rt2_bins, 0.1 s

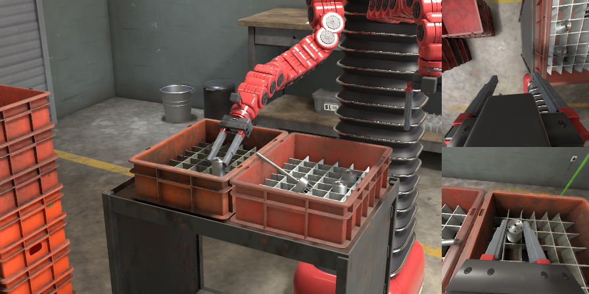R 832 -182 912, 84 -1 -54, -1 -100 -1, 35. L 646 301 1017, 0 0 -100, 0 -100 0, 80. Camera 2068 532 1493, -81 -46 -36, -49 87 -2

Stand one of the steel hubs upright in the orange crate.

0 128 128 122 128 128 128 191 128 128 128 128 128 128 0
